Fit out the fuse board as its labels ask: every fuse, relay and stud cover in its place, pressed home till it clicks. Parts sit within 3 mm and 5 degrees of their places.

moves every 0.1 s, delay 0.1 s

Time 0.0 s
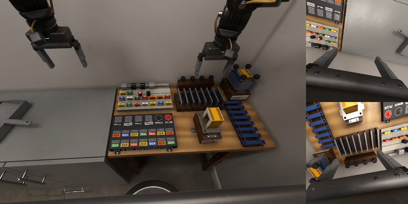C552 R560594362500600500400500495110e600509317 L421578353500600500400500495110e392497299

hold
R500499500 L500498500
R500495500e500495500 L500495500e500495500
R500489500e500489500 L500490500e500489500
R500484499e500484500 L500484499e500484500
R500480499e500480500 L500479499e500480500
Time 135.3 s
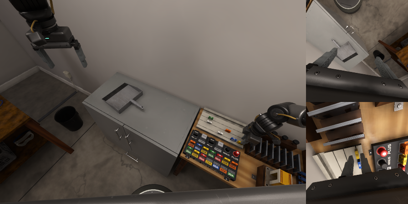C552 R630689325500600500449500414021e645578282 L421578353500600500400500495110e392497299

hold
hold
R500506499
R500513499
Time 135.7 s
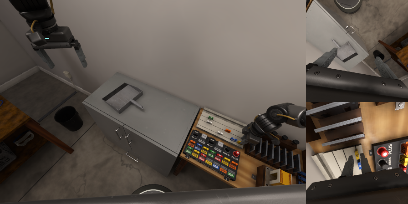C552 R630689325500600500449500414021e645578282 L421578353500600500400500495110e392497299

R500516499
R500514501
R500509500
hold
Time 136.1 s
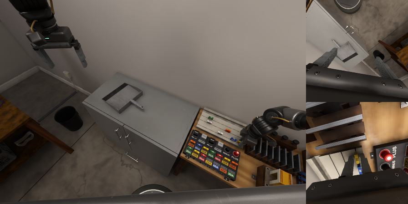C552 R630695325500600500449500414021e643581283 L421578353500600500400500495110e392497299

hold
R500499500500500500479
hold
hold
hold
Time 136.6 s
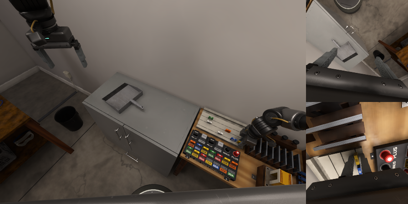C552 R630695325500600500449500414021e643582284 L421578353500600500400500495110e392497299

hold
hold
R500498500
R500491500
R498482500e506487498
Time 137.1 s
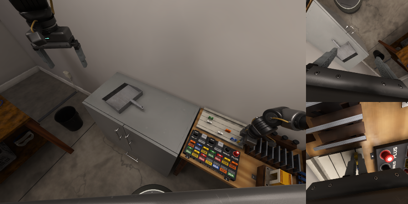C552 R630695325500600500449500414008e643582283 L421578353500600500400500495110e392497299

R491473496e509482495
R481470491e510482491
R467475484e506489494
R456485479e502496498
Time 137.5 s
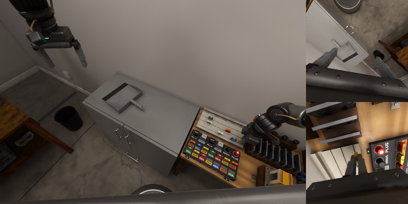C552 R626686323500600500449500414008e646576281 L421578353500600500400500495110e392497299

R451493477e497504504
R450498477e493509508
R449500477e490512512
R449501477e487514515
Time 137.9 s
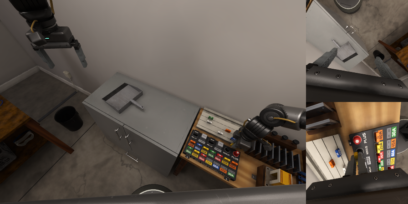C552 R608682315500600500449500414008e645576282 L421578353500600500400500495110e392497299

R449501476e483518518
R450502477e479520521
R456508480e477522520
R465515484
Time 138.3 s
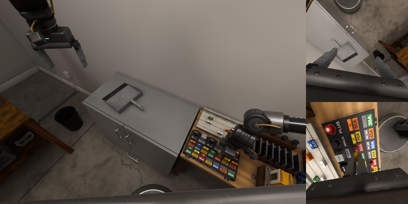C552 R588682306500600500449500414008e639583289 L421578353500600500400500495110e392497299

R479518490
R491516496
R498510499
hold
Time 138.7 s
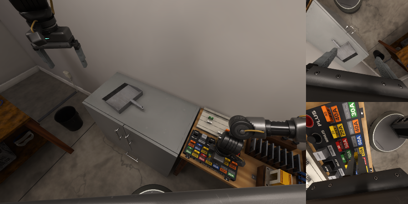C552 R578689301500600499449500414008e632591293 L421578353500600500400500495110e392497299

hold
hold
R500502500
R500505500
